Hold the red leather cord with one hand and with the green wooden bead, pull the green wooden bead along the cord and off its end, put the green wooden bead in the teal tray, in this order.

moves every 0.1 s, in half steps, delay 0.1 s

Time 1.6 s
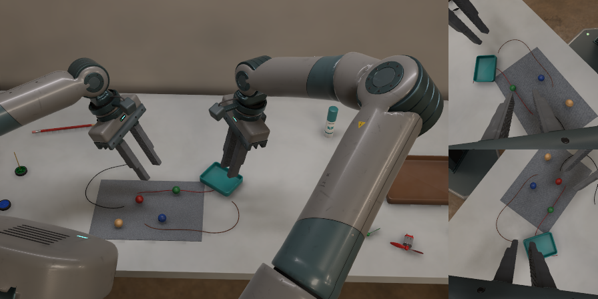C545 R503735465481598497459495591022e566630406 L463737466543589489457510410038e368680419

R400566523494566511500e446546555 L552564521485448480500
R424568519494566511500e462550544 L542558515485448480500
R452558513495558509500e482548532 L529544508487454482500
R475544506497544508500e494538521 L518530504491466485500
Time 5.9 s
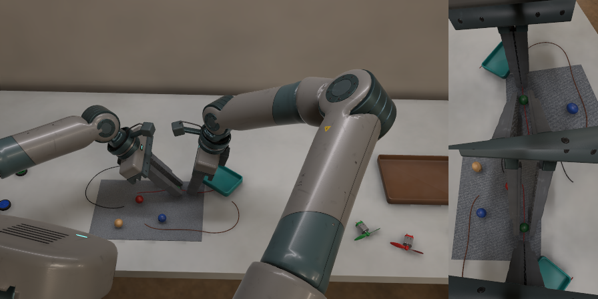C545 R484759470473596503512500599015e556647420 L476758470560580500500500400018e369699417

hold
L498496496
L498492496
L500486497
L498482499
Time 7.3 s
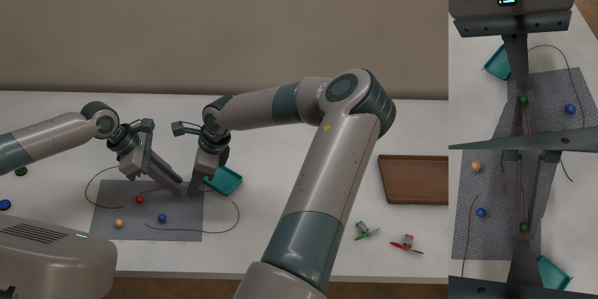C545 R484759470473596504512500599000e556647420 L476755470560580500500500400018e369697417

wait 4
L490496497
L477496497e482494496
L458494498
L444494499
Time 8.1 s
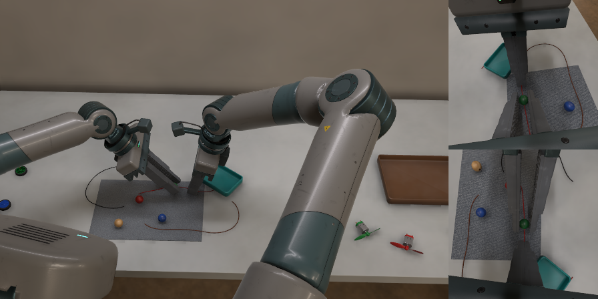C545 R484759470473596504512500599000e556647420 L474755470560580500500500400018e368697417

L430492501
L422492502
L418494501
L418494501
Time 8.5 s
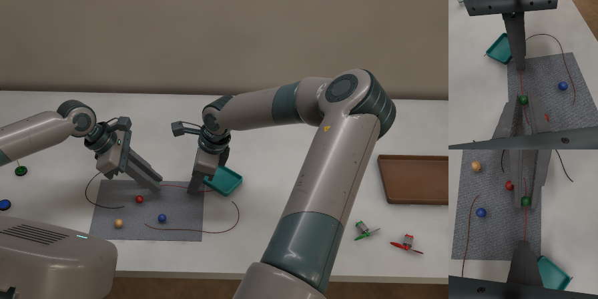C545 R484759470473596504512500599000e556647420 L462754471560580500500500400018e359696415

L422496502
L432494502
L448496502
L463496501
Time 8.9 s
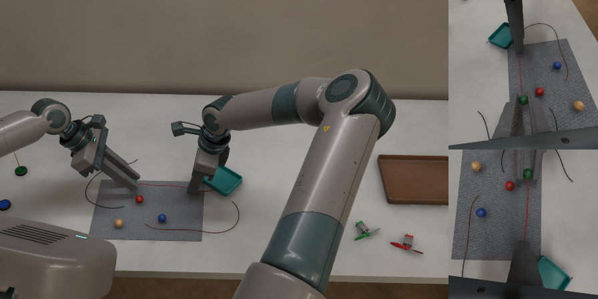C545 R484759470473596504512500599000e556647420 L448754472560580500500500400018e348697410

L478498498
hold
hold
hold
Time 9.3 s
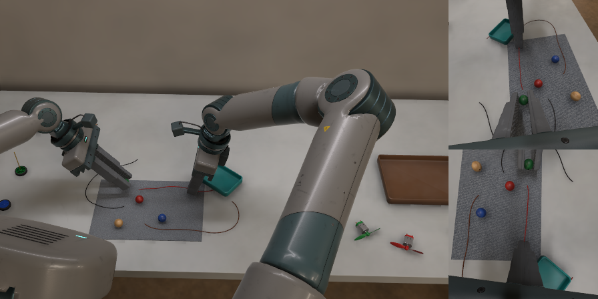C545 R484759470473596504512500599000e556647420 L445754472560580500500500400018e346697410

R500498497500500500522 L510490500501498498500e508496503
L524482501500498497500e517492508
L547476505500496497500e535490517
R498494499 L569478509500496497500e553494524
R498482499 L590480512501496496500e569496529
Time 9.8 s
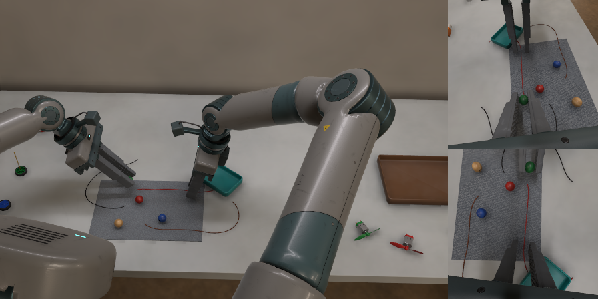C545 R484759470473596504512500599022e556647420 L449751472561579500501500400018e348696411

R503462500500500500524 L604482514501496496500e580496531
R518436497 L611484514501496496500e589496530
R538414494500500500540 L612488513502496497500
R559410490500500500540 L613490516502494494500
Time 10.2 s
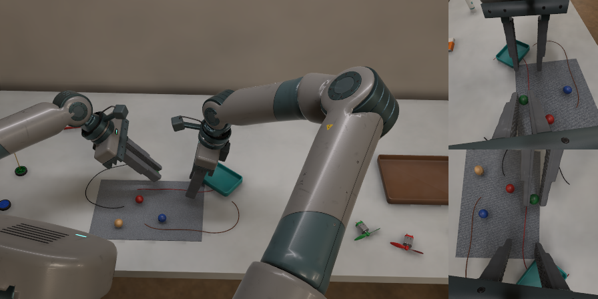C545 R486752470473596504512500599061e560642417 L469748475563578501503499400018e365694417

R576418488500500500540 L612492513
R588432486500500500540 L611496514501494496500
R594444485498500499540 L611500514501496496500
R594454485 L600504513501494496500e599506507
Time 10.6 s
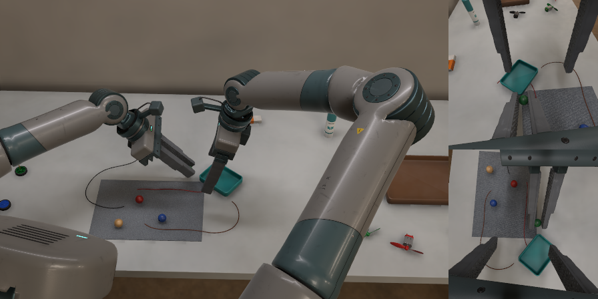C545 R499738468473596504512499599128e572638407 L489748478565576503506499400018e383695420

R587464487 L585506512504496495500e583504502
R567474489 L558508508502496497500
R546484490 L537510504502496497500
R522490495
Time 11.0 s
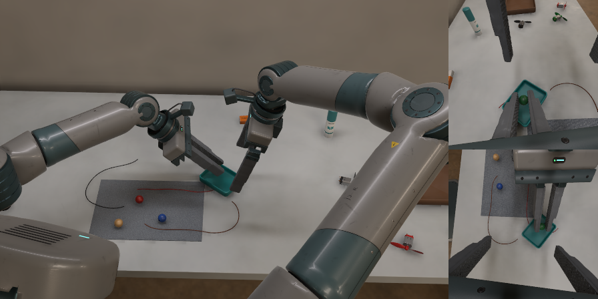C545 R514732467473596504512500599128e581638399 L503749480566575505508500400018e395696420

L506502499
R501498498500500500500
R500498497
hold
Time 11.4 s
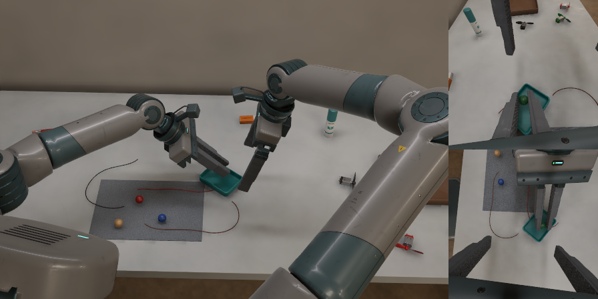C545 R516732466473596503512500599128e581638399 L505750481567574506509500400018e395696420

L498498496
L495510496
L495522496
L497530495500502500500
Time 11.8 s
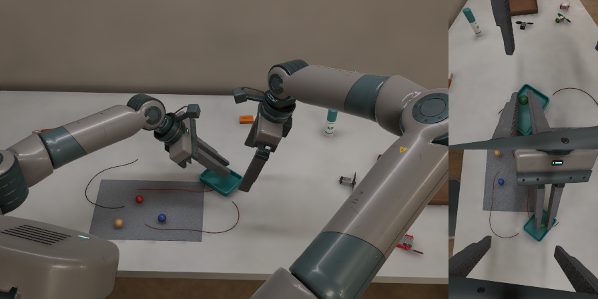C545 R516732466473596504512500599128e582638398 L505751480567574506509500400018e395696420

L498528493
L498520493
L497512498
L497506498
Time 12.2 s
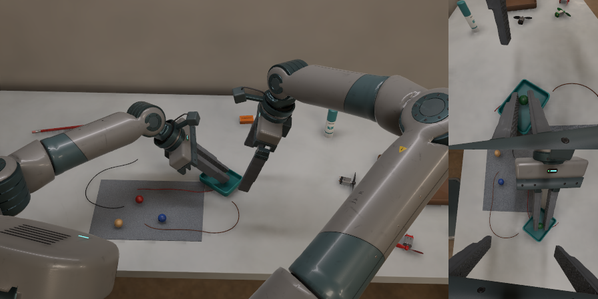C545 R516732466473596503512500599128e582638399 L505756480567574505508500400018e396700420

hold
hold
hold
L498498499500500500510
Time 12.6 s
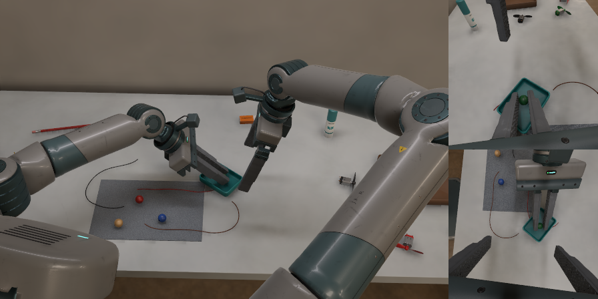C545 R516732466473596503512500599128e582638399 L505757480567574506508500400018e396700420

L498498499500500500508
hold
L498496496
hold
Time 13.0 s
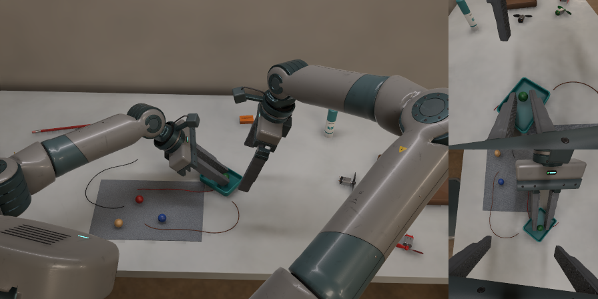C545 R516732466473596503512500599128e582638399 L505757480567574505508500400026e396700419

L498486496
L497476498
L494458498
L490442497500500500540
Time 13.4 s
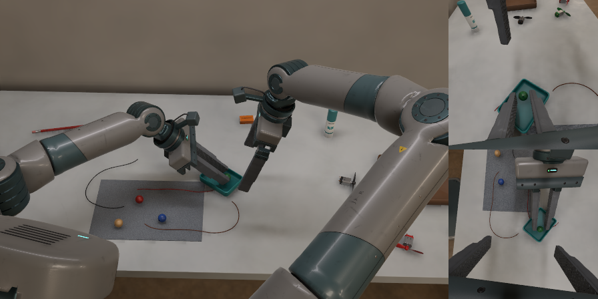C545 R516732466473596503512500599128e582638399 L504755480567574505508500400026e395700420

L481426495500500500540
L471420495500500500540e472454506
L461424495500500500540
L457434494500500500540
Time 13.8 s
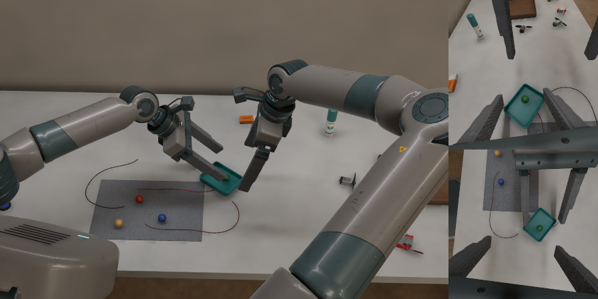C545 R516732466473596503512500599128e582638399 L501743480566574506508500400096e391693421

L461452495498500499522
L471468495
L482482496
L492490497500502500500
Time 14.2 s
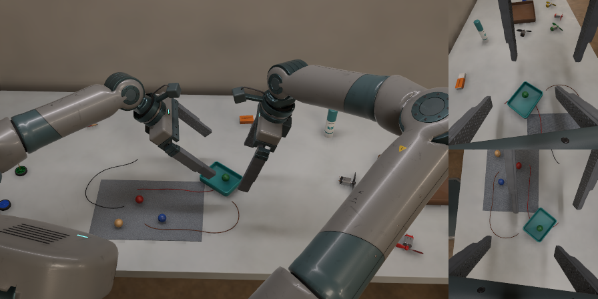C545 R516732466473596503512500599128e582638399 L495735479567574505508500400128e384688421

hold
hold
L500498497
hold
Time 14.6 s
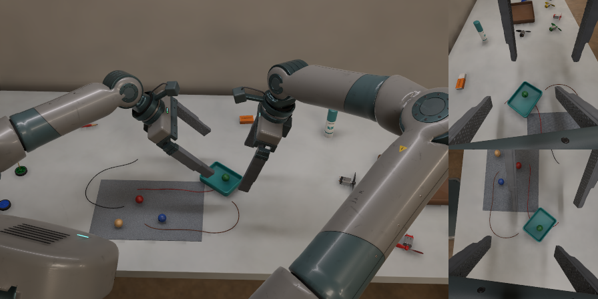C545 R516732466473596503512500599128e582638399 L494734479567574505508500400128e384688421

hold
hold
hold
hold
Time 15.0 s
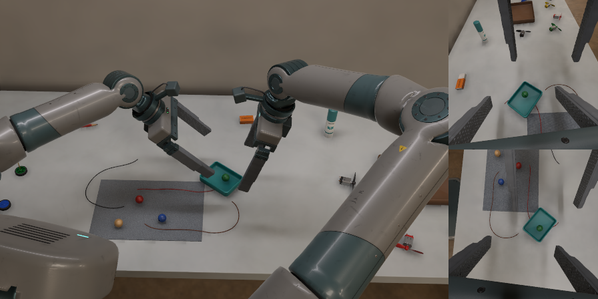C545 R516732466473596503512500599128e582638399 L495734479567574505508500400128e384688421

hold
hold
hold
hold
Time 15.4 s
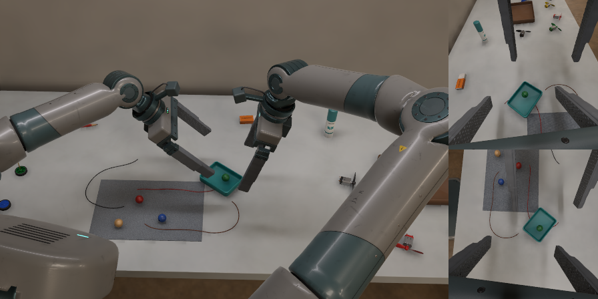C545 R516732466473596503512500599128e582638399 L495734479567574505508500400128e384688421

done
